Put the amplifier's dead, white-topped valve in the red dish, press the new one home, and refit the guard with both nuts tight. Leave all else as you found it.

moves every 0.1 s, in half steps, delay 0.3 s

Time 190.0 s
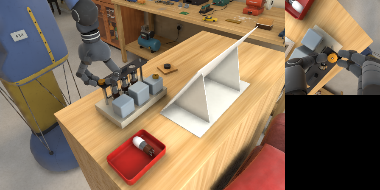C540 R455612405500600501400500495027t500475658i515524660m485524660e358479374

R498496502500402500500
R498496502500402500500
R500498502500402500500e502478530
R500498502500400498500
R498498504500400498500
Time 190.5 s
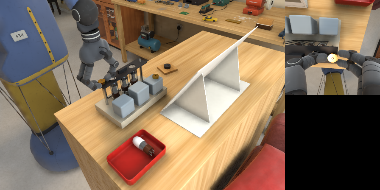C540 R455612405499600500444500417027t500475658i515524660m485524660e358472383

R498496502500400500500e504478536
R500496502500408500500
R502496502500444500500
R500498502500482500500
R498500502500498500500
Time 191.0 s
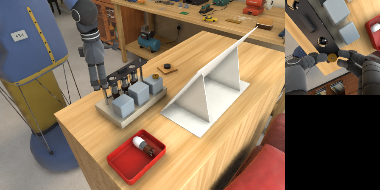C540 R455612405500600500534500406027t500475658i515524660m485524660e358465394

R498498502
Ri500496500m500496500
Ri500495500m500495500
Ri500495500m500495500e502512484
R500496502i500495500m500495500
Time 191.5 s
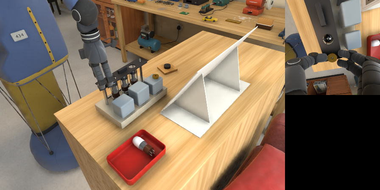C540 R455612405500600500549500413027t500475658i515524660m485524660e358464394

Ri500495500m500495500
R500496504i500495500m500495500
Ri500495500m500495500
Rt500502500i500499500m500499500
Rt500505498i500498498m500498498
